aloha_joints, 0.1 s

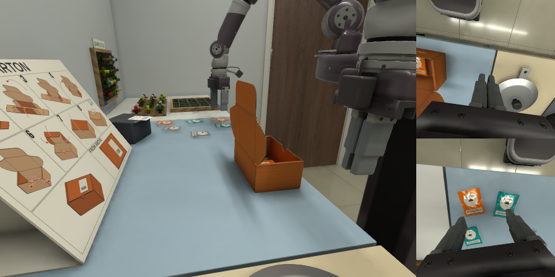R joints 28 35 38 79 3 28 -46, 428 -375 74, 1 2 -100, -26 97 2, 79. L joints 19 37 3 127 8 9 -28, 380 295 121, 7 0 -100, 2 100 1, 6. Torso joints 711. Base. Camera 629 529 258, -16 -93 -34, -99 17 -2
[0.335, 0.649, 0.046, 2.217, 0.137, 0.157, -0.492, 0.06, 0.485, 0.607, 0.655, 1.386, 0.061, 0.492, -0.802, 0.84, 0.711, 0.000, 0.000, 0.000]

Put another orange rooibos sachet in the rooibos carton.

[0.337, 0.649, 0.046, 2.217, 0.136, 0.157, -0.493, 0.09, 0.548, 0.663, 0.623, 1.322, 0.025, 0.528, -0.854, 0.84, 0.711, 0.000, 0.000, 0.000]
